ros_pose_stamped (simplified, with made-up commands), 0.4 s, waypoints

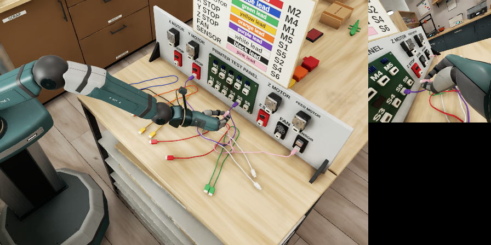R 572 648 98, 2 92 -39, 100 -3 -1, 1, tips 16 35 124, 16 58 126, 6 45 63. Base. Camera 1023 33 1009, -45 42 -78, 69 73 -1
pose: {position: {x: 0.5723, y: 0.6478, z: 0.0983}, orientation: {x: -0.600, y: -0.579, z: -0.393, w: 0.387}}
gripper: {position: 0.0012}
thumb: {thumb_x: 0.0156, thumb_y: 0.0354, thumb_z: 0.1242}
index: {index_x: 0.0163, index_y: 0.0581, index_z: 0.1257}
middle: {middle_x: 0.0064, middle_y: 0.0451, middle_z: 0.0631}
base: {forward: 0.0000, left: 0.0000, turn_left: 0.000}

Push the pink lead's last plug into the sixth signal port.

pose: {position: {x: 0.5786, y: 0.6632, z: 0.0908}, orientation: {x: -0.590, y: -0.583, z: -0.403, w: 0.386}}
gripper: {position: 0.0000}
thumb: {thumb_x: 0.0157, thumb_y: 0.0408, thumb_z: 0.1230}
index: {index_x: 0.0165, index_y: 0.0531, index_z: 0.1245}
middle: {middle_x: 0.0064, middle_y: 0.0443, middle_z: 0.0652}
